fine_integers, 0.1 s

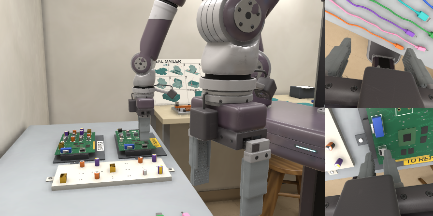R 292 -387 53, -1 -1 -100, -29 -96 1, 19. L 430 149 132, 0 0 -100, 0 -100 0, 94. Base. Camera 687 447 319, -47 -86 -19, -88 48 0
29241,-38689,5294,30956,-4613,-70,1879,42965,14897,13210,-31388,1,33,9400,0,0,0

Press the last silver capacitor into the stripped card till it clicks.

31951,-32767,5296,31080,-4637,0,1879,42968,14895,13204,-31410,2,19,9400,10,-8,0
